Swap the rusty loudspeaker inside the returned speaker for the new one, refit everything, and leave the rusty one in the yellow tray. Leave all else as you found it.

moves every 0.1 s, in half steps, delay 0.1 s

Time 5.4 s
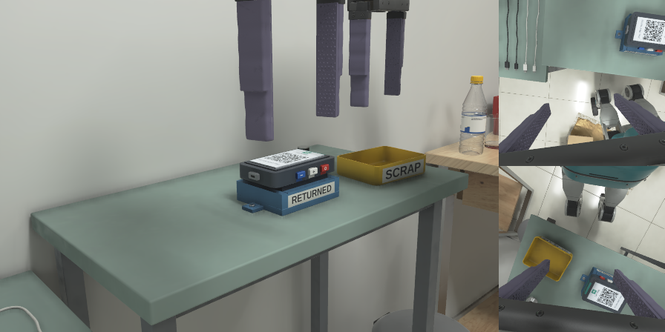C515 R544528443500600500444500417128e598474494 L508525375500600500556500583128e529464304

R500506500
hold
hold
hold
hold
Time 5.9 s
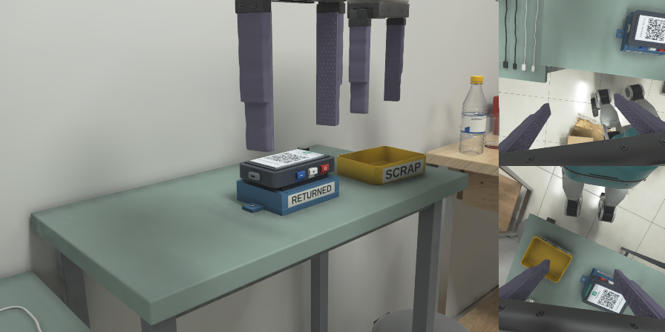C515 R544529443500600500444500417128e598475494 L508526375500600500556500583128e529464304

R498502501498504501500
R496504500494512502500
R491508499489522506500e507518519
R487512499484532508500e511530528
R481516501478542509500e515538535
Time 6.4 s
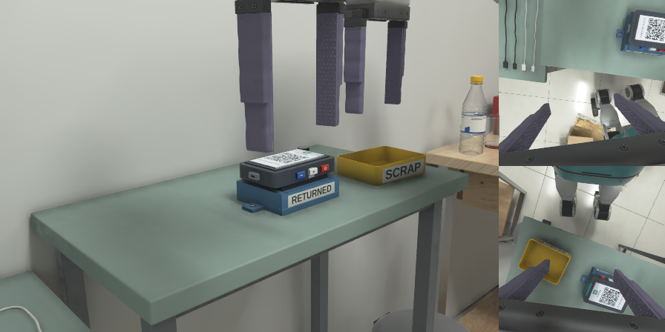C515 R543530443496600495435494425128e600478497 L508526375500600500556500583128e529464304

R477516502473552508500e519542538
R476516505471560507500e525548542
R475516507466566506500e532554545
R474514510461570504500e539558545
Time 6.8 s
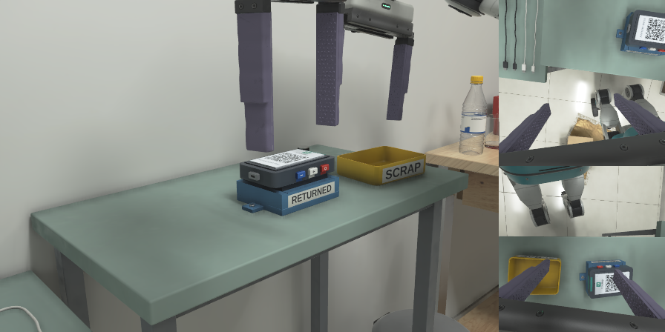C515 R538533443487597480414479454128e603486504 L508526375500600500556500583128e529464304

R475512512458574501500e544558541
R476510516457574499500e547562538
R478506521456570497500e549558533
R481504524456566496500e551550528
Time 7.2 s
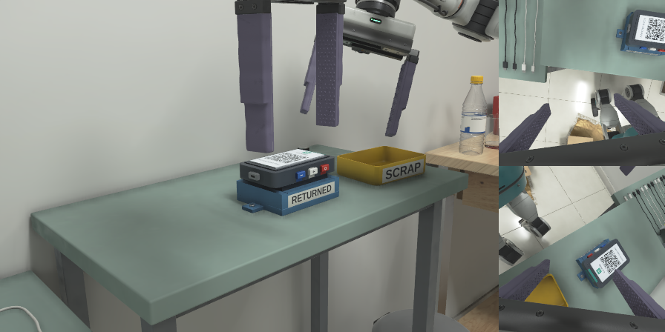C515 R532536447467586462406473520128e615501515 L508526375500600500556500583128e529465304

R486504525459560494500e549544522
R490502523463552493500e545536517
R491502523467544493500e539534513
R494502519473536495500
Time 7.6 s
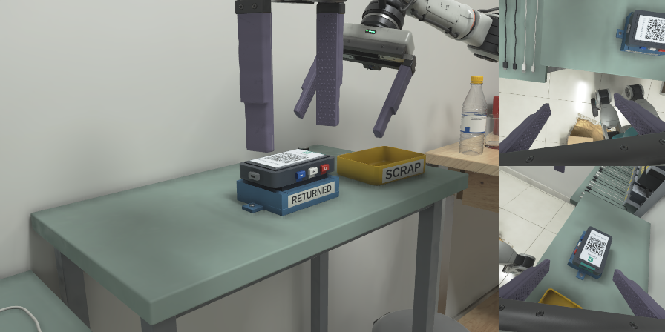C515 R530537452454577456421487560128e623508518 L508526375500600500556500583128e529464304

R497502514481526496500
R499500509489514498500
R500500504496506500500
hold
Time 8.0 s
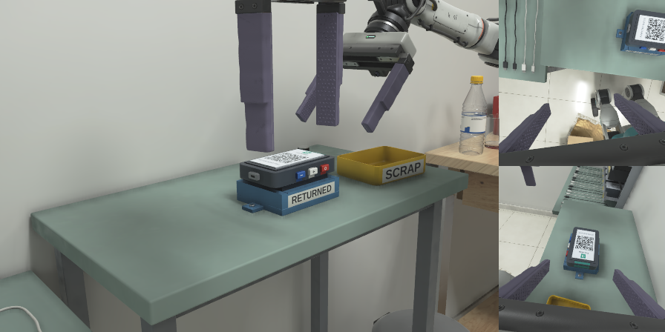C515 R529537455446571454435500576128e629512519 L508526375500600500556500583128e529464304

hold
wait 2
L497500499502498499500
L493498494504494499500
L489494489506488498500e507506485
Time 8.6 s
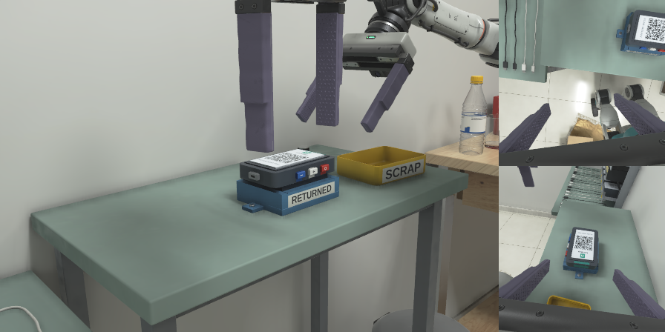C515 R529537455446571455436500577128e629512519 L507526375500600501555499584128e529465303

L484492485507482497500e511508479
L480490482511478496500e511514472
L477490479515474494500e512522465
L475492473517470494500e513528461
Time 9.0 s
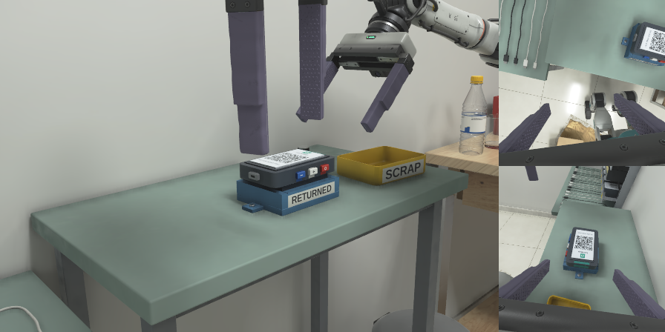C515 R529537455446571454436500577128e629512519 L504524372502600507545493589128e531467299

L473492469518468491500e514534458
L471494468521466488500e513540456
L469498469522464485500e511546457
L469502469525462482500e510554458
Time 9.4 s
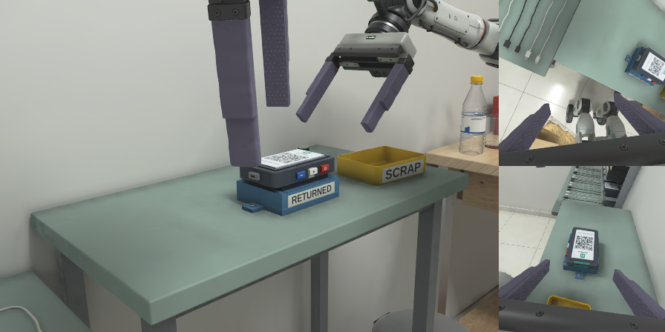C515 R529537455446571454436500577128e629512519 L497522365507597525518474595128e534478287

L470508473526462479500e506562459
L471514479527464477500e500566466
L472520487528468472500e494570474
L473524495527470470500e487572483
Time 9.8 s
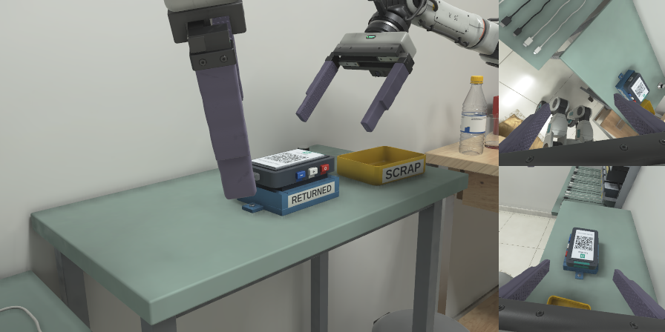C515 R529537455446571454436500577128e629511519 L492524360511589544489457589128e535488281

L475528507526474467500e483578489
L480530520525478465500e471574502
L483534534523484464500e463574510
L485532546518488463500
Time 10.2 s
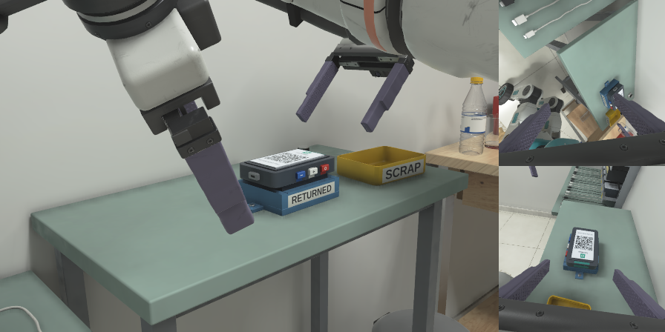C515 R529537455446571455436500577128e629512519 L486530363523571567457446572128e529509279

Re499500498 L489530560514492463500e453562533
Re499502498 L493528571510496464500e450552543
L498522580507500467500e448540550
L504516584501504470500e447524557
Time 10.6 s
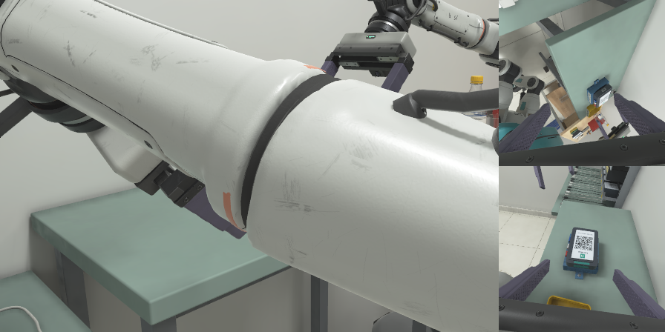C515 R529537455446571455436500577128e629512519 L484536374535557574441452565128e521519286

L507512585496506474500e447512563
L511508586491506478500e450504566
L514506582488506481500e453490567
L515502578486506486500e458478565
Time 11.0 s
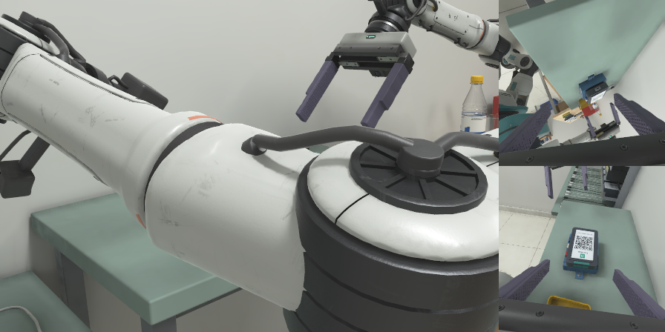C515 R529537455446571455436500577128e629512519 L486539395551550570435469570128e507522303

L515500573483506489500e465476565
L516500565480504493500e470468561
L513500557480504497500e476462556
Re502498499 L510496550481502501500e481458552
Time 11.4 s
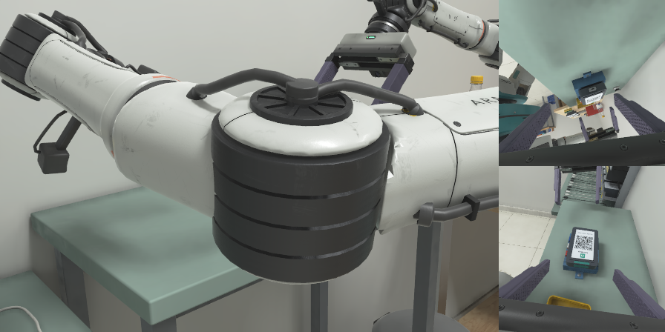C515 R529537455446571455436500577128e629512519 L489539410558555560437484576128e500515317

L507498542479500502500e489458545
L505496535480498503500e493460539
L502494527484498504500e496464534
L502496521487498505500e496470529
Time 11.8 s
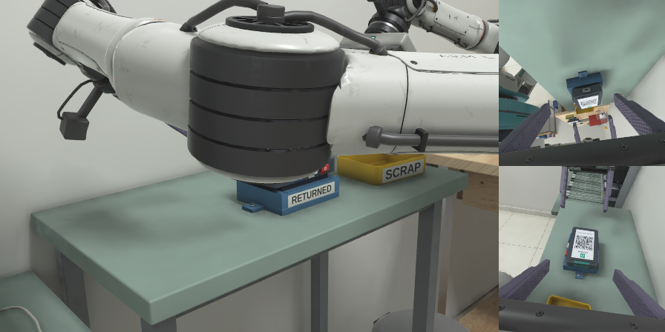C515 R529537455446571455436500577128e629512519 L491538419558564551437495577128e498506327

L500496517487498505500e500472523
L499496513491498504500e501474519
L499498509493498503500
L498498505
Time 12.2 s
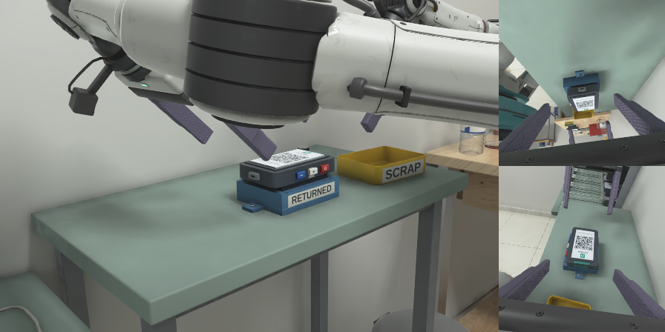C515 R529537455446571455436500577128e629512519 L491538423555569546436500577128e498501332

L499498503499500503500
L500500500
hold
hold
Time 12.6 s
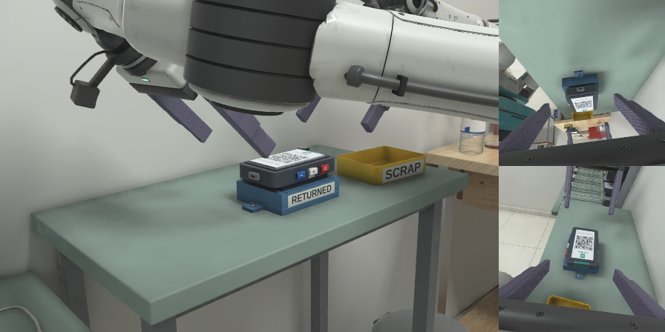C515 R529537455446571455436500577128e629512519 L491537423554571546436500577128e498501332

R494522496500500500468 L507502506496500506472
R488548490500498500500 L515504511490500512500
R480568480 L522504519484500519500
R474572476 L526504522479500523500
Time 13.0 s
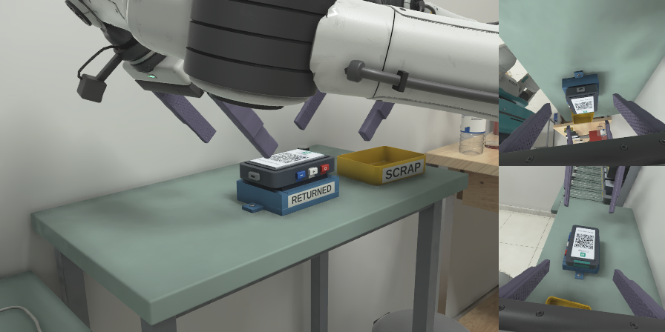C515 R527542454446571454435500576127e628514519 L492538424551575543436500577113e498499332

R474556478 L528506523478500526500
R481532484 L529506525477500528500e512452538
R490514491 L531504525477500528500
L531502525478500526500
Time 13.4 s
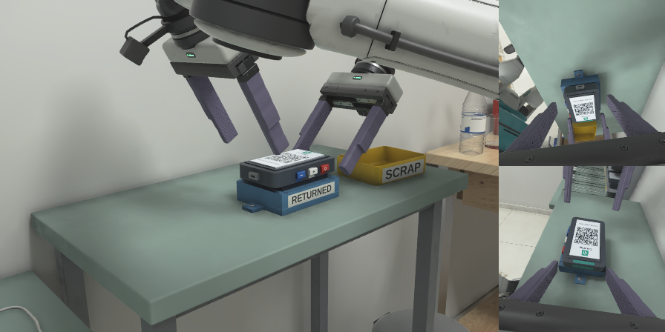C515 R522554449447571454435500576096e622519518 L498539429535589529436500577100e499491339

L529502525478500526500
L528502523478500528500
L528504523478500528500
L526506522478500526500
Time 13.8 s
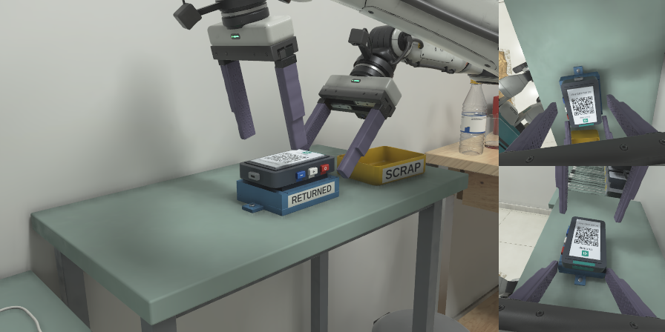C515 R522554449446571454435500576096e622519518 L505540435513598511436500577100e505479355

L520524518482500520500
L516540513490500512500
L508544505e504502516
L503534501e498506507
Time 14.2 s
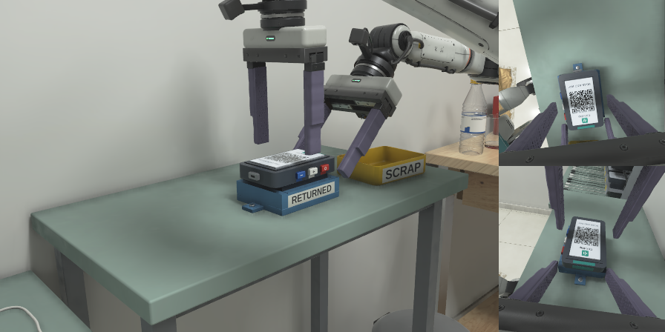C515 R522554449446571454435500576096e622519518 L510546439500600500436500576100e509477364

L500518500500500500500
hold
hold
R500500500500500500479 L500498500500500500475
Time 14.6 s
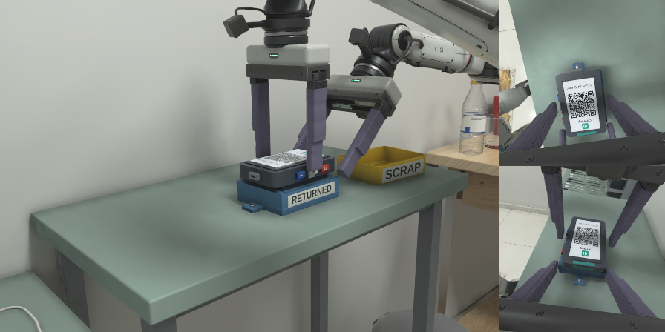C515 R522554449446571454435500576096e622519518 L510549439500600500435500576100e508478364

hold
hold
hold
hold
hold
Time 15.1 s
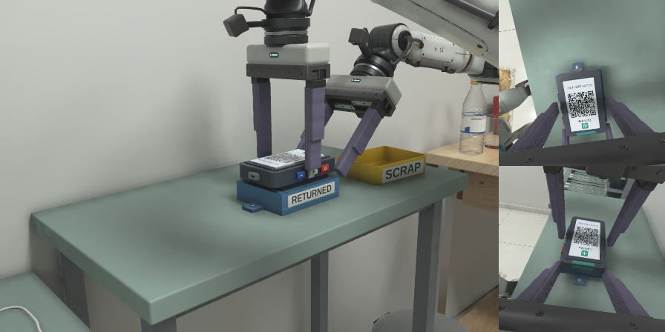C515 R522554449446571454435500576083e622519518 L510549439500600500435500576083e508478364

hold
hold
R496504495
R491508493
R488512490
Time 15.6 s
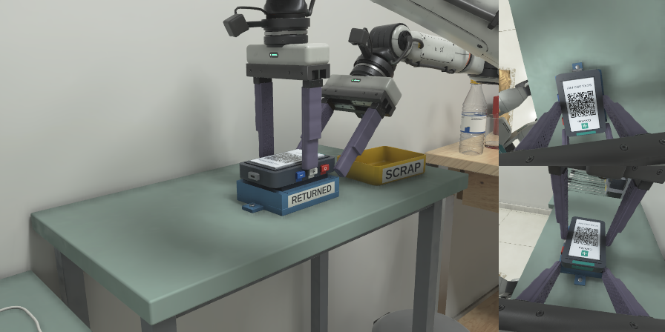C515 R522554449446571454435500576083e622519518 L510549439500600500435500576083e508478364

R486516486
R486516486 L503494501
R486516486 L502486499
L502480499
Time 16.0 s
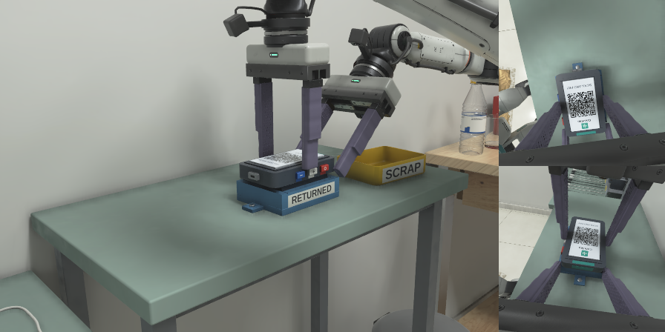C515 R522554449446570454435500576083e622520518 L509549439500600500435500576083e508478364

R485516484 L502470499
L499472498
L496478500
R486516486 L496486501
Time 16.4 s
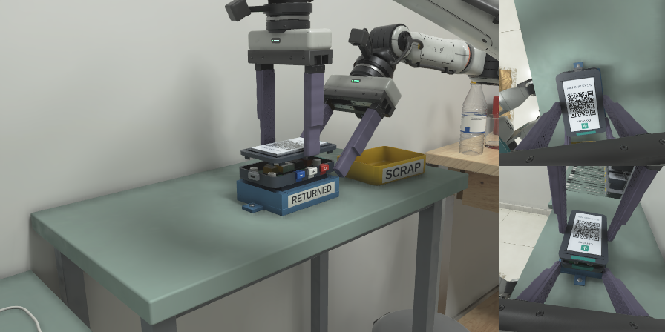C515 R522554449446570454435500576083e621520518 L510543439500600499435500576083e509476364

hold
hold
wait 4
L492502497
L490504497
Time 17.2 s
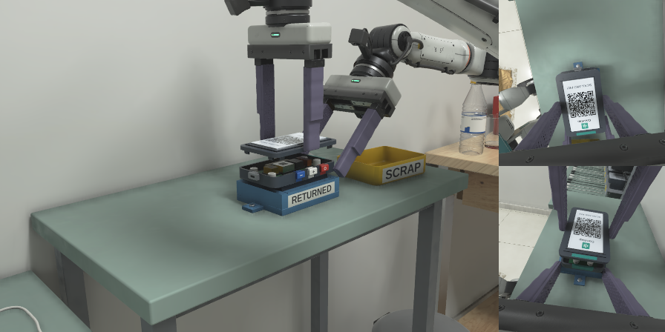C515 R522554449446570454435500576083e621520518 L510542439500600500436500576083e510476364

hold
hold
R486516486 L494500496
R489512489 L482500486
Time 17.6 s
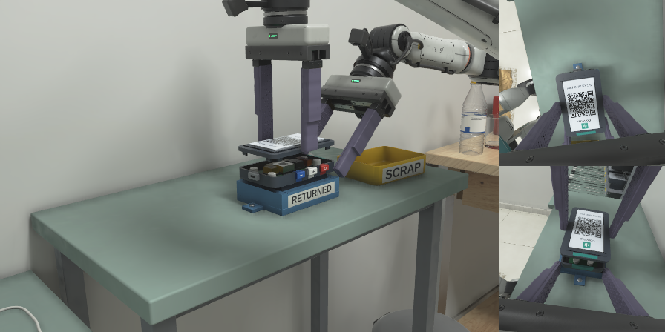C515 R522554449446570454435500576083e621520518 L509542439500600499435500576083e509476363

R493508492 L465502470
R496504495 L446502454
R499502498 L431502443
L425500437e486508446
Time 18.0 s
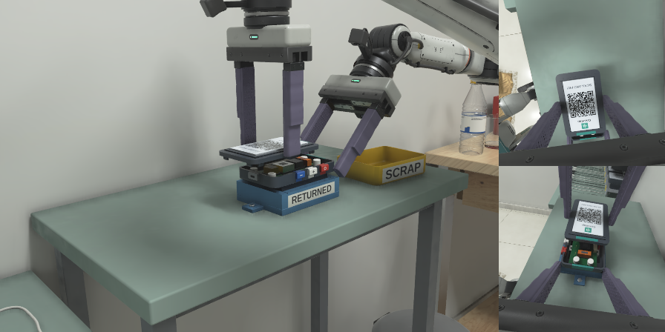C515 R522554449446571454435500576083e622520518 L501543431500600500436500576083e507477358

R499500498 L426500436e490506446
L427500438e492510450
L425500437e492514456
L426500436e493514460
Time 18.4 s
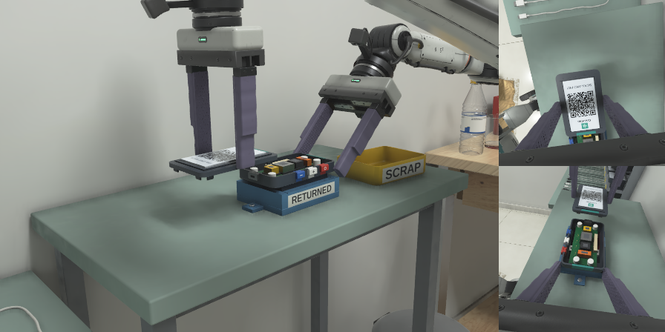C515 R522554449446571454435500576083e622520518 L482543416500600500436500576083e504481344

L430504439e493514464
L442530449e491520471
L459556464
L478574483
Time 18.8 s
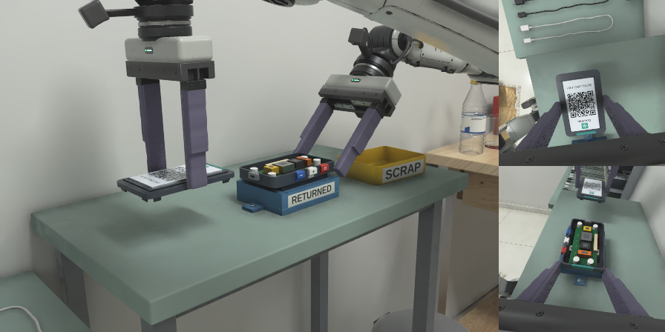C515 R522554449446571454435500576083e622519518 L471547406500600500435500576083e502483338

L494576496
L500560500
R500502500500500500513 L500536500502500499517
L501516502
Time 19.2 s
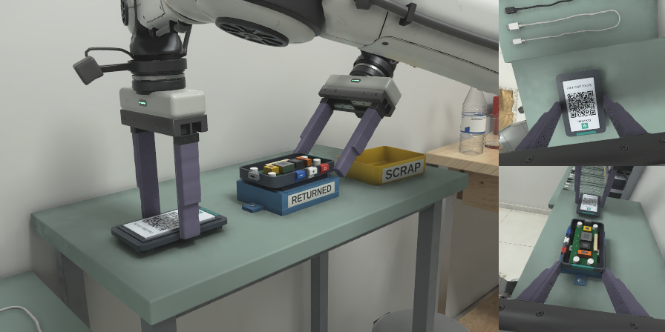C515 R522554449446571454435500576083e622520518 L469561404500600500436500576083e500490336

L503506501500500500500
hold
hold
L500500500
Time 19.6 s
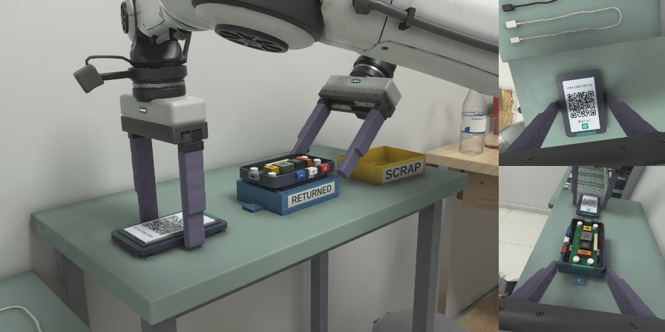C515 R522555449446571454435500576096e622520518 L469563404500600500436501576100e500491336

R500498500
hold
hold
hold
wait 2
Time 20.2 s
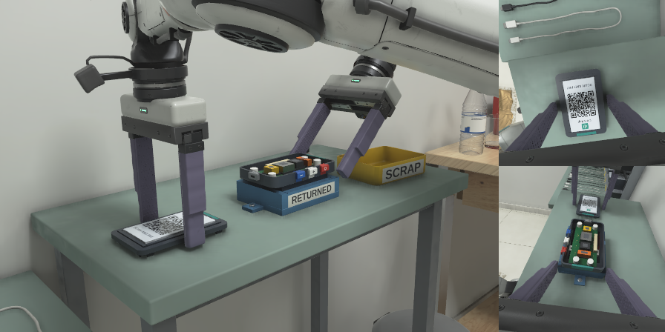C515 R522554449446571454435500576096e622520518 L469562404500600500435500576100e500491336

L503498501
hold
L503498501
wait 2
R500498500 L500496500
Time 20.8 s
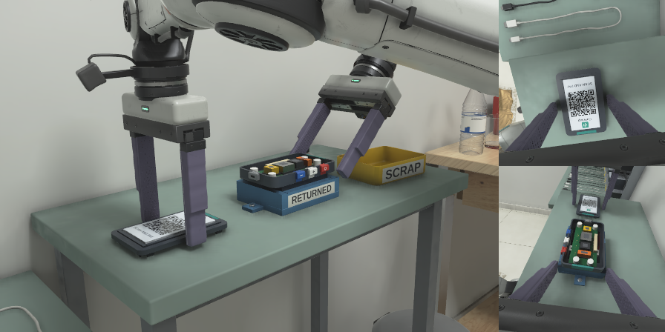C515 R522554449446571454435500576096e622520518 L469562405500600500435500576100e500491336

R500484500 L500476500503500497500
R500466500 L503454503506500493500
R500446500 L510436509513500484500
R496436500500500500460 L522430517519500476473
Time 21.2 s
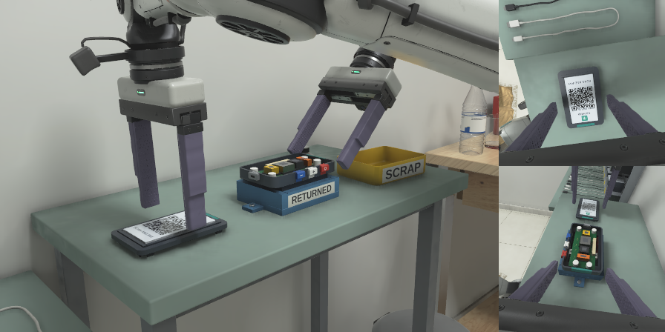C515 R522548449446571454435500576096e621517518 L470553406506600505436500576100e500489335

R477454496500500500460e473472491 L544450537523500472500e501496497
R462484495500500500460 L566476556523500472500
R469510497 L577492567523500472500
R487522499500500500460 L580496570525500471500
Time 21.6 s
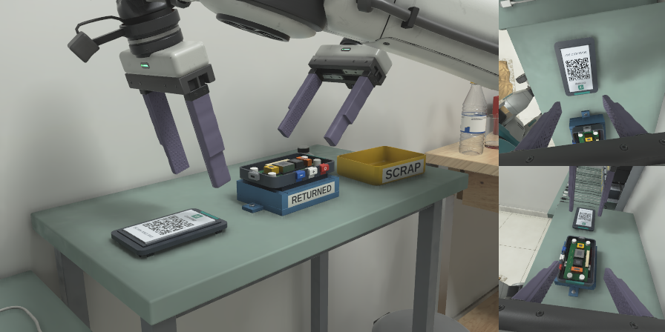C515 R516542448446571454435500576079e616513516 L481546414524595520436500576074e500489335

R498516501500500500460 L582496569525500471500
R500504500500500500462 L582494569523500472500
L582494569523500472500e493526505
R500500500 L579494566523500472500e494524507
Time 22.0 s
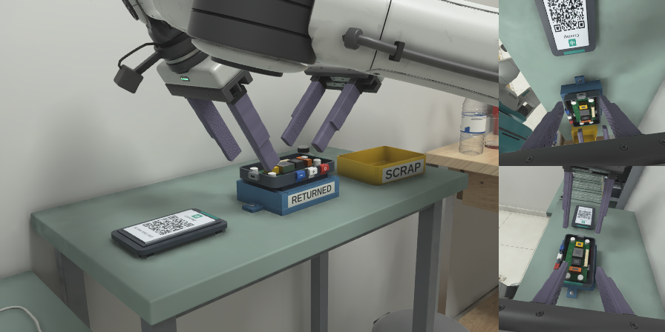C515 R516544448447571454435500576037e615515516 L501545431545581537436500577073e498496336

L560494552519500478500
L539496534514498486500
L519498516508498493500
L506500504
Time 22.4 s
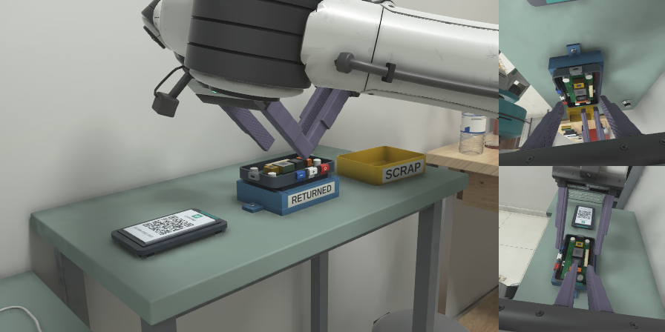C515 R516545448447571454435500576018e615515516 L510544439553571546435500576073e497499337

hold
hold
hold
R500510500500502500500 L500514500500502500500
R501520502 L500526500
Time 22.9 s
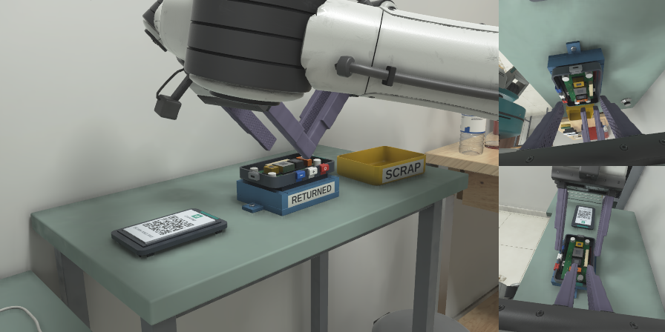C515 R516545448446571454435500576018e615515516 L511544439554571546435500576073e497500337

R500522500 L500530500
R500518500 L500524500
R500510500 L500520500
hold
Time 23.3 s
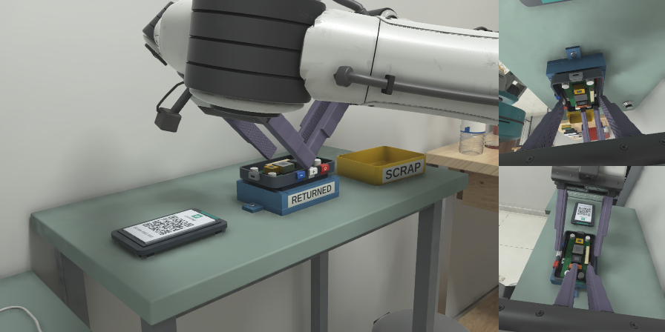C515 R516548448446571454435500576018e616516516 L511547440555570546436500577073e497502337

R498502501
R500502500500500500482
hold
R498500501
